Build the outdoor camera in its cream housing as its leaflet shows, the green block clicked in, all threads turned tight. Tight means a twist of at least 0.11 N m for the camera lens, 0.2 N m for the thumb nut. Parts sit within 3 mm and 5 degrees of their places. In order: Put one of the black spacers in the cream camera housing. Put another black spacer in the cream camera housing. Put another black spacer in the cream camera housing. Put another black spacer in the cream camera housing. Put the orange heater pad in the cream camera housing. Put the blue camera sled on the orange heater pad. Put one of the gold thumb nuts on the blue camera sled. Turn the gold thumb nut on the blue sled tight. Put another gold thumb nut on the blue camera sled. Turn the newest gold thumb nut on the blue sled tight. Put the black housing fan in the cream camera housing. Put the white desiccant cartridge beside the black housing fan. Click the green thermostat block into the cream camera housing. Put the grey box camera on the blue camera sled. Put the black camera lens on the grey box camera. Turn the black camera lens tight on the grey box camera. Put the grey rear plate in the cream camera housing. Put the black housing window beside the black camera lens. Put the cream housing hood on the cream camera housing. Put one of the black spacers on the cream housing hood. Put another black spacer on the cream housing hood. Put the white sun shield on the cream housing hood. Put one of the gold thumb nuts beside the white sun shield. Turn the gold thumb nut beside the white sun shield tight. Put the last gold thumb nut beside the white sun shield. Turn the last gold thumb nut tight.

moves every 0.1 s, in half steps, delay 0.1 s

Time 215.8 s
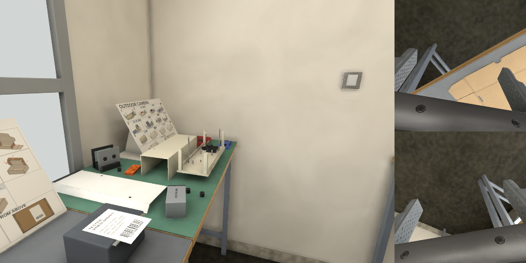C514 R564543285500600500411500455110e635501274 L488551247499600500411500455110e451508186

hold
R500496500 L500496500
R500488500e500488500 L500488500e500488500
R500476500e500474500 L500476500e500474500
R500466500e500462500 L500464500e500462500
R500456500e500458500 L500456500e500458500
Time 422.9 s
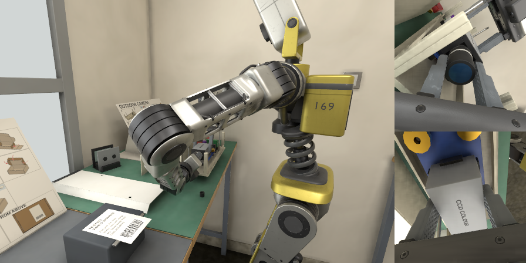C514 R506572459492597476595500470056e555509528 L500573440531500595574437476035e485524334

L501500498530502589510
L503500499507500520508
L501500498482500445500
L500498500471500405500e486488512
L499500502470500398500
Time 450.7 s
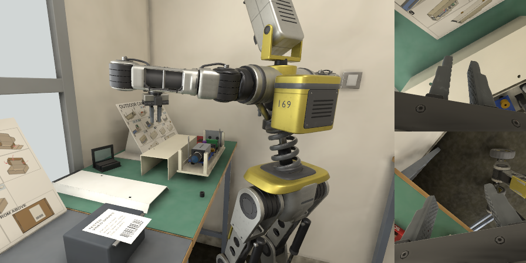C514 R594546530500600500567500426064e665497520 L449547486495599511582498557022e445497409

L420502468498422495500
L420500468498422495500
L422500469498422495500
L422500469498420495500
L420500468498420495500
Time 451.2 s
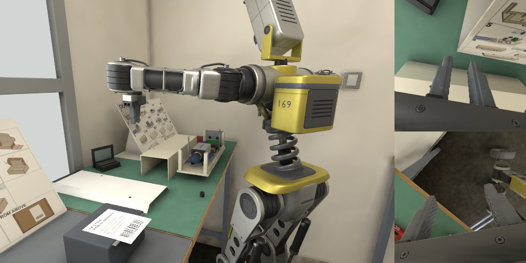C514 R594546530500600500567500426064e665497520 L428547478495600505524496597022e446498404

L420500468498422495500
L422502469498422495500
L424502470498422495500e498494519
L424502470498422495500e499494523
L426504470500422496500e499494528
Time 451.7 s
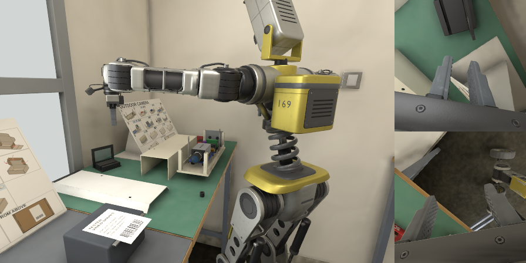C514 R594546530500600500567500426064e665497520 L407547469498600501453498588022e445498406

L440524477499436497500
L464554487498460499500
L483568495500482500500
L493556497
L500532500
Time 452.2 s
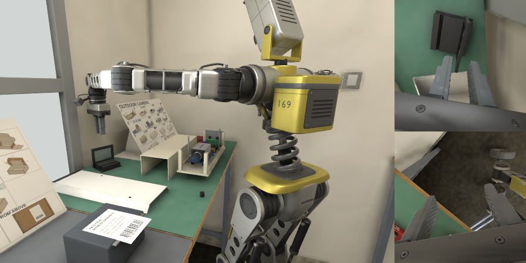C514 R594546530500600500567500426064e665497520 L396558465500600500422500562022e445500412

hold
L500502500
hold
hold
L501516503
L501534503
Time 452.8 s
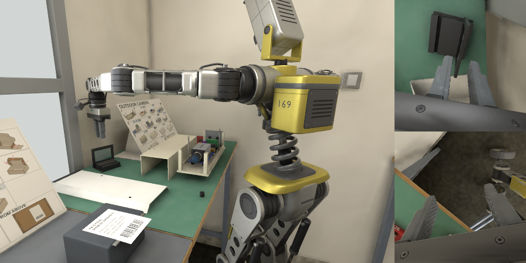C514 R594546530500600500567500426064e665497520 L396561465500600500422500562022e445502412

L498550504
L498554504498498499500
L501548503
L500536500
L500520500
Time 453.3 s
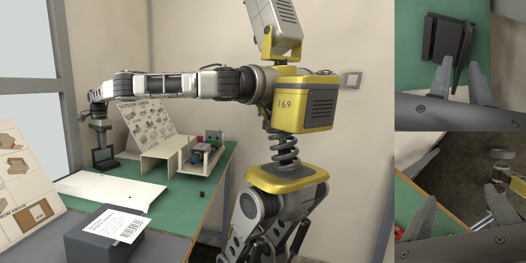C514 R594546530500600500567500426064e665497520 L396574466501600499421501562022e445506415

hold
hold
L500498500500500500478
hold
hold
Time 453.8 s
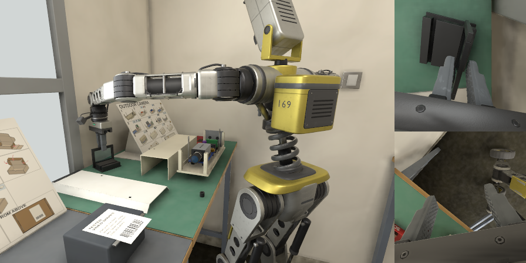C514 R594546530500600500567500426064e665497520 L396575466501600500421501562005e445507415

hold
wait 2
L500484500
L501468498
L502452496
L507442490
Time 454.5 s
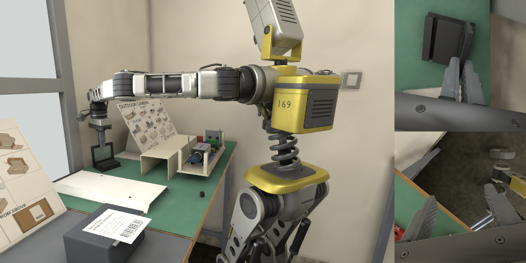C514 R594546530500600500567500426064e665497520 L396571466500600500421501562005e445506414

L514430473
L523424457
L526424450502500501500
L524430454
L519448467
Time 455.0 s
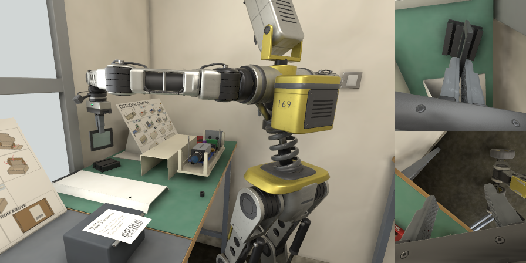C514 R594546530500600500567500426064e665497520 L400554458500600500421500562005e446500401

L511466479
L505484489
L502496496
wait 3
B500500501
B498500507
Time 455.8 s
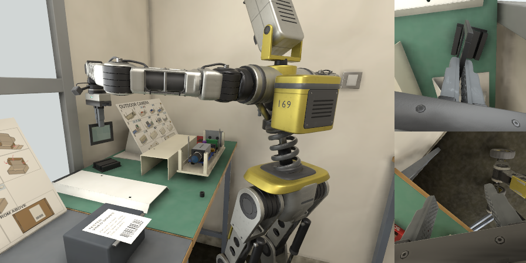C514 R594546530500600500567500426064e665497520 L403546452500600500421500562005e447499395

B495500518
B491500532
R499498497 L500500496 B488499545
L500500496 B486499555
B483499564
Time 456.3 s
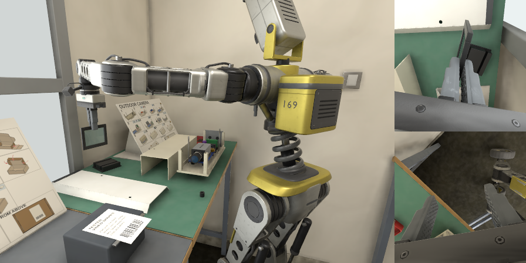C514 R588546529500600500572500430064e658497524 L403546439500600500417500556005e451499381

R499500502 L501498498 B481499571
R498500499 B480499576
L501498498 B480499577
B480498576
B481498573
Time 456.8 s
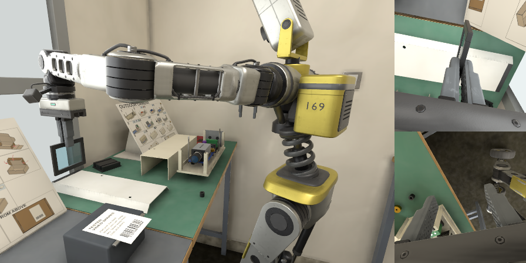C514 R564546520500600500588500453064e634497534 L412546381500600500405500531005e473499342

B482499568
B484499561
B487499551
L499500502 B490500539
R501500503 L498500504 B493500526
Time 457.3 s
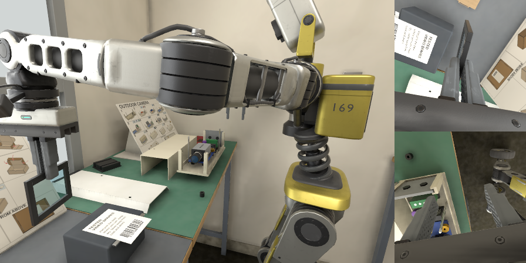C514 R547546507500600500597500476064e612497538 L432546336500600500400500507005e501499313

L498500504 B497500513
R503500503 L498500504
R501502503
hold
hold
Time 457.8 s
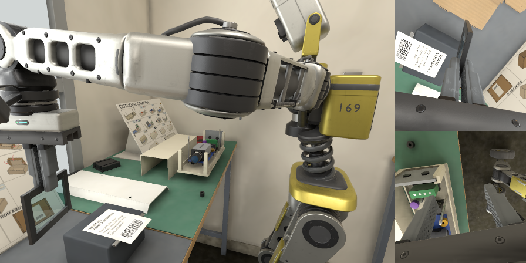C514 R544546504500600500598500480064e607497538 L437546328500600500400500503005e506499308

hold
hold
L507498514500506500500
L518498529500516500500
L532496553500528500500
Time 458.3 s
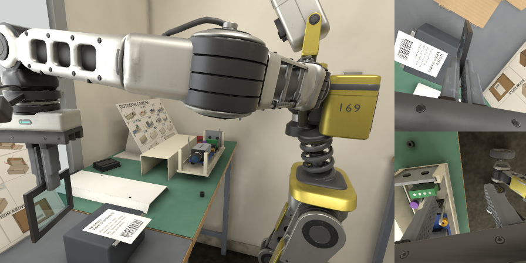C514 R544546504500600500598500480064e607497538 L438546330500600500400500506005e507499308

L541496572500538500500
L550494587500544500500
L554494593501548498500
L556494593501550498500
L555494595501550498500
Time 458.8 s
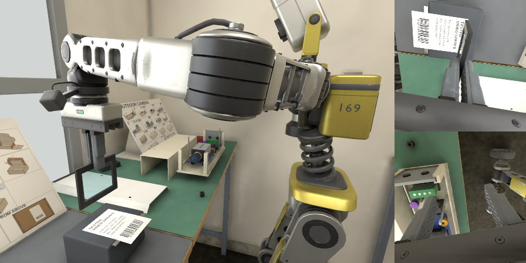C514 R544546504500600500598500480064e607497538 L450545351500600500409500542005e508500307

L555494595500548500500
L555494595500548500500e477488523
L555496595500550500500
L553494594501550498500
L555494595501550498500
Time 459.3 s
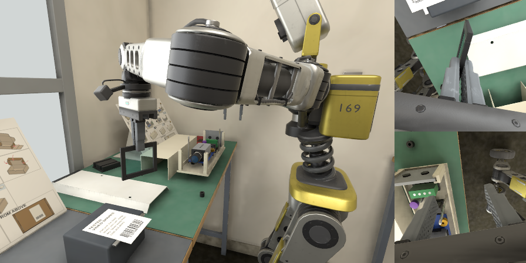C514 R544546504500600500598500480064e607497538 L465543376499600499437500578005e502498313

L556494593502548501500
L556494593502548501500
L553494594501550498500
L553494594501550498500e460482579
L555496595500548500500
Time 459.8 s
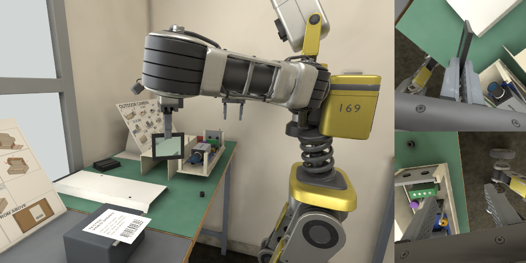C514 R544546504500600500598500480064e607497538 L479542401500600500479500598005e491496328

L556494593500548500500
L554494593500548500500
L550496587502546501500
L544498575502540501500
L527508549501526498500
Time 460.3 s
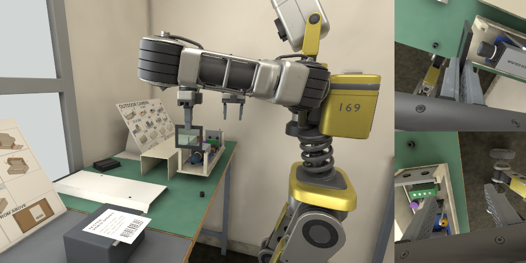C514 R544546504500600500598500480064e607497538 L492541423500600499518501598005e483492352

L512518523501510498500
L502516505
hold
L500500500500500500500
L500500500
L500502500
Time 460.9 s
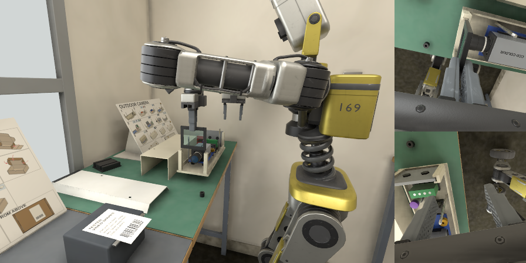C514 R544546504500600500598500480064e607497538 L496543430500600500530500595005e482493359

L499512497499500502500
L498522499
L500532500
L500536500
L500538500e499510497
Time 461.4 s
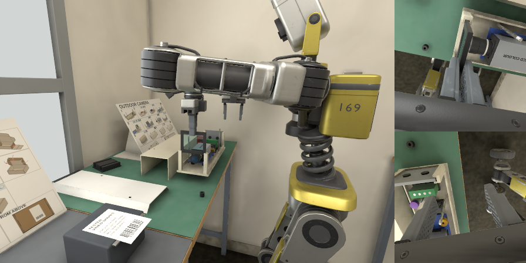C514 R544546504500600500598500480064e607497538 L496549430500600500530500595005e482495359

L500538500
L500538500499500502500
L500538500
L500538500
L500538500
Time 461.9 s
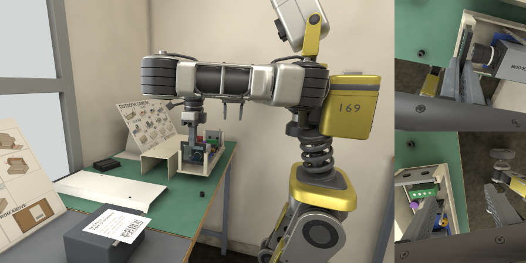C514 R544546504500600500598500480064e607497538 L496559430499600500530501595005e482499359

L500534500
L498528499
L500516500
hold
hold
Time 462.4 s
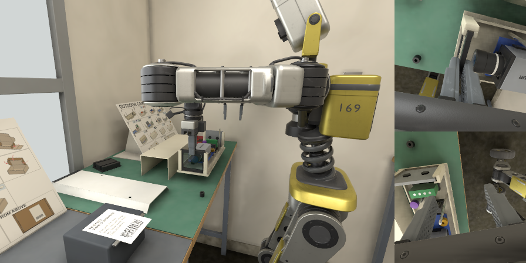C514 R544546504500600500598500480064e607497538 L496566430499600500530501596005e481503360

R483502504499488502500 L501502498500500500510
R461506505500474504500 L501500498500500500509
R431510508499456506500 L498488499
R410514512499440506536 L496470500
R394516514499430508500 L486452507503500499500
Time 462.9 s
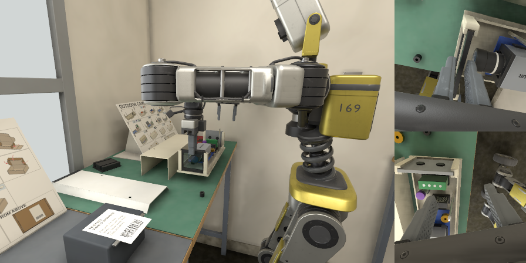C514 R536547505497600500600503498064e602498538 L496565430499600500530501595014e482503360

R387516515498424510500 L475442513505500498500
R383516513497422512500e416506482 L458430521508500497500
R383516513495422511500e417506475 L444426528510500496540
R383518513493422510500e409512468 L426446536512500497540
R386518512492422508500e405516457 L413476541512500497540e501498507
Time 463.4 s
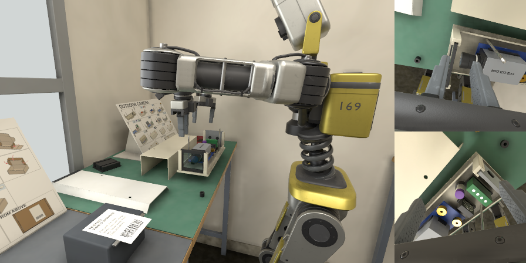C514 R504552509492599491574512567100e580499534 L486547435502600506530493595044e482496359

R393516511492426508500 L408504543512500497540e498510530
R407516510493434506500 L413528541512500498532
R440520507496460505500 L429546535512500498500
R477528503499484502500 L446556525510500498500
R497520503 L471550516
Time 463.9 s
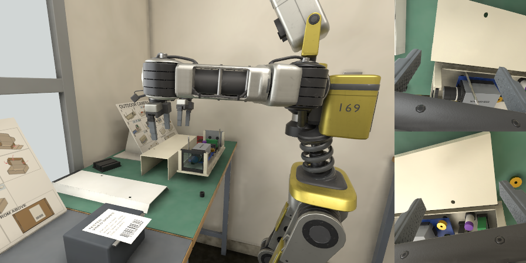C514 R482557511495598482529519594100e557503521 L464552445505598517529483594100e481500366

L491538507
L499520502
hold
L500502500
hold
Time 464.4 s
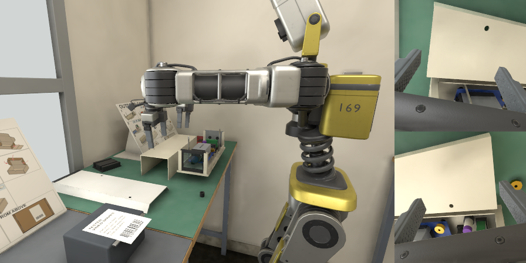C514 R482559511495598482529519594100e557504521 L462559446505598518529481594100e481504368

hold
hold
R502514501 L502514501
R502530501 L504532502
R504544502 L504546502
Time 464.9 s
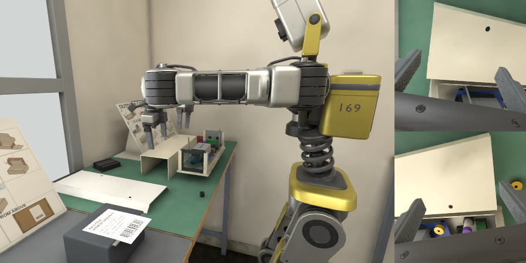C514 R482561512495598482529519594100e557505521 L462561446505598518529481594100e481505368

R503546503499500502500 L504548502
R502542501 L502542501
R500532500 L501532503
R498518495 L502518505
R498504490 L502506510
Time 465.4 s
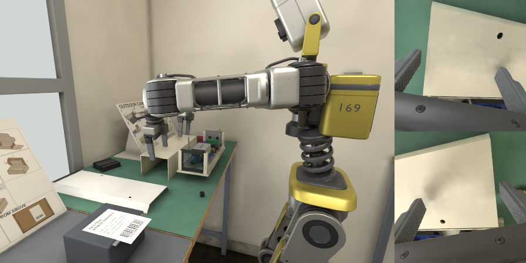C514 R482571512494598482529519594100e558510521 L463571447505598518529481594100e482510368

R497498488 L502500512
R497500488 L502500512
R495500487 L504500510
R494500482 L505500513
L505500513503500499500
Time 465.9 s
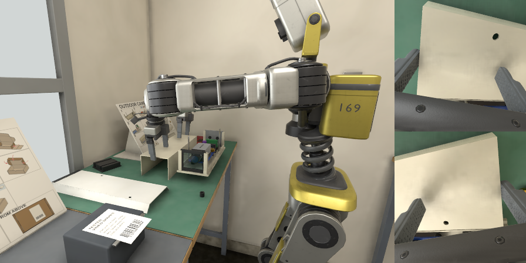C514 R482571510494598483529518594101e557510520 L463572449505598517529482594102e482510371

L505498513
hold
hold
R494482482 L505482513
R494464482 L505464513
R496444485 L508442512
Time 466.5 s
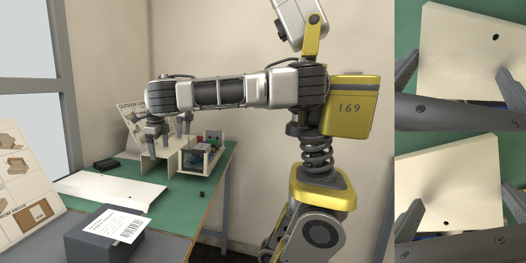C514 R482570510495599484530517594102e557510520 L463571449505599516529483594102e482510372

R500434485 L512430512
R504420484 L516418513
R508410486 L518410514
R510404487 L522404516
R510404487 L522404514
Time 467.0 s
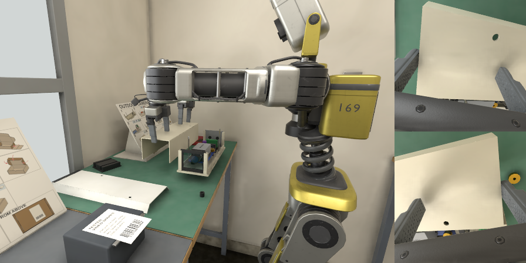C514 R484551510495598483530517594102e559502522 L465552449505599516529483594102e482502371

R508404486 L522402514
R511406485 L523404512
R523412486 L535412515
R540424489 L551424518
R561450494 L572448520
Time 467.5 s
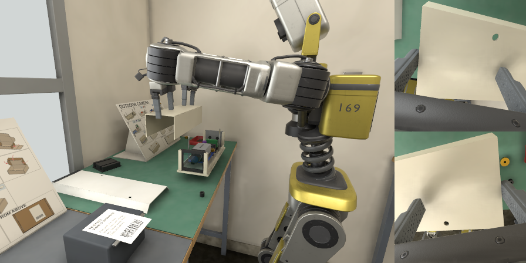C514 R489529511495598484530517594102e562492523 L470530450505599516528483594103e483491372

R577476494 L589474521
R585490495 L597490522
R587496496 L599496523
R585506495 L595504521
R579514494 L589514521e504494517
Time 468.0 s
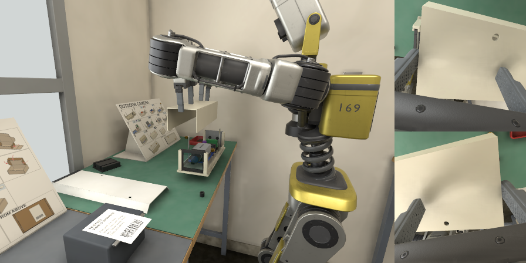C514 R511525513494599484530517594102e580491533 L491526452505599516529483594103e483487373

R558518492 L570518519
R537518490 L548516516
R514510487 L525508513
R502502486 L512500512
hold
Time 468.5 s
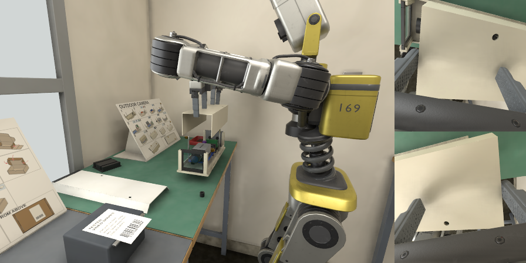C514 R522530515494599484530517594102e593495537 L503530454505599516529483594103e484487375

hold
R493500475496498505500 L504498500506502501500
R490504463 L500502489507502503500
R487506455497498507500 L497504481507500505500
R485506452498498510500 L496504479507500505500
R485506452498498510500e492498499 L496502479508500506500
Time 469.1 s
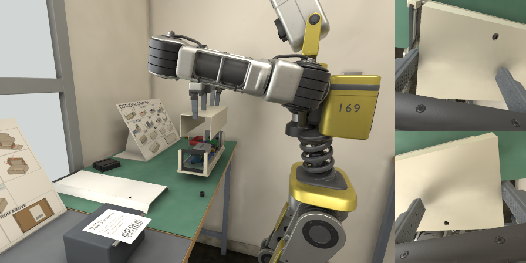C514 R521531510492598484529517594102e593496537 L502532449502599517529484594103e483488371

R486506451496498509500e490496498 L496504479508502506500
R485508452496498509500e490500498 L496506479506502507500
R488510458496498509500e490504498 L496510483507500505500
R490518467e492508499 L501518494
R493526475e496510500 L503526503
